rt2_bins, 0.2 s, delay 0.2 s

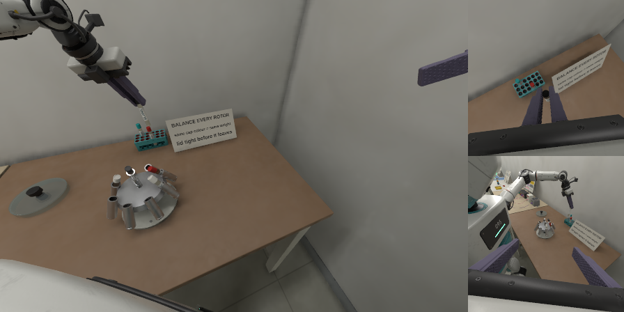R 369 -179 415, -4 88 -48, 100 0 -9, 128. L 567 469 241, 45 0 -89, 23 -97 12, 15. Base. Camera 150 21 473, 70 18 -69, 25 -97 0

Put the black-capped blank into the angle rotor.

0 128 128 128 128 128 128 0 93 110 132 116 137 114 236 128 128 128
